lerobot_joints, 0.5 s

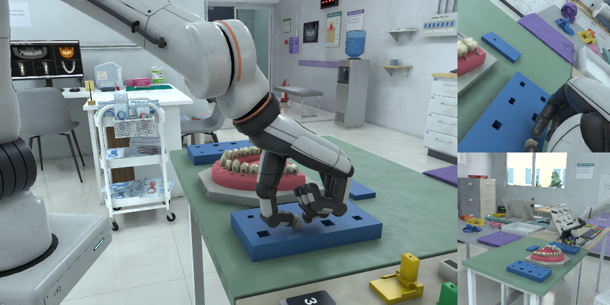R joints 15 6 111 26 44 -75, 619 -48 35, 0 0 -100, 92 39 0, 5, tips 25 47 155, 25 84 157, 9 62 105, -14 57 94, -30 56 85. Torso joints 355. Base. Camera 571 -543 301, -12 95 -28, 99 12 -2
{"j1.pos": 15.1, "j2.pos": 6.3, "j3.pos": 111.4, "j4.pos": 26.1, "j5.pos": 44.0, "j6.pos": -74.9, "grip.pos": 3, "thumb_x.pos": 24.6, "thumb_y.pos": 47.0, "thumb_z.pos": 154.6, "index_x.pos": 25.4, "index_y.pos": 84.0, "index_z.pos": 156.6, "middle_x.pos": 9.2, "middle_y.pos": 61.7, "middle_z.pos": 105.4, "ring_x.pos": -14.0, "ring_y.pos": 57.1, "ring_z.pos": 93.6, "little_x.pos": -30.1, "little_y.pos": 55.8, "little_z.pos": 84.6, "t1.pos": 354.8, "forward.pos": 0.0, "left.pos": 0.0, "turn_left.pos": 0.0}

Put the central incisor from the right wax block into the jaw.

{"j1.pos": 15.2, "j2.pos": 6.8, "j3.pos": 112.3, "j4.pos": 27.6, "j5.pos": 42.6, "j6.pos": -76.0, "grip.pos": 0, "thumb_x.pos": 24.5, "thumb_y.pos": 50.5, "thumb_z.pos": 154.2, "index_x.pos": 26.0, "index_y.pos": 78.4, "index_z.pos": 155.2, "middle_x.pos": 9.2, "middle_y.pos": 61.8, "middle_z.pos": 104.0, "ring_x.pos": -14.1, "ring_y.pos": 57.7, "ring_z.pos": 93.0, "little_x.pos": -30.1, "little_y.pos": 55.8, "little_z.pos": 84.4, "t1.pos": 354.8, "forward.pos": 0.0, "left.pos": 0.0, "turn_left.pos": 0.0}
